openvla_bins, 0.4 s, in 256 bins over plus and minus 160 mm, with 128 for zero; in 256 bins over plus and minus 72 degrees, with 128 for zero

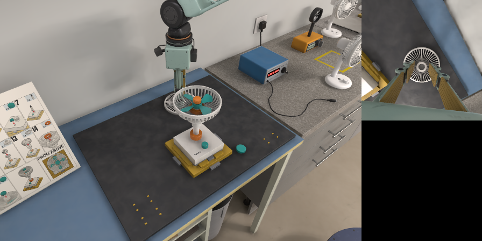R -1 -95 1022, 2 72 69, 12 -69 71, 53. Camera 689, -2 -72 -69

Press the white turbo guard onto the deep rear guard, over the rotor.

128 128 128 128 128 128 39
